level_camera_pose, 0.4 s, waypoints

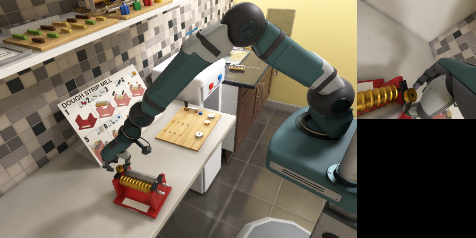R -252 597 558, -4 99 16, -97 0 -24, 20, tips 15 22 124, 15 71 125, 6 43 74. Base. Camera 1585, -5 59 81, 100 8 0
R437649390496599516403500476020t500500500i500500500m500500500 B500500500

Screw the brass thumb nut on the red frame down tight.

R437649389475590537417500445020
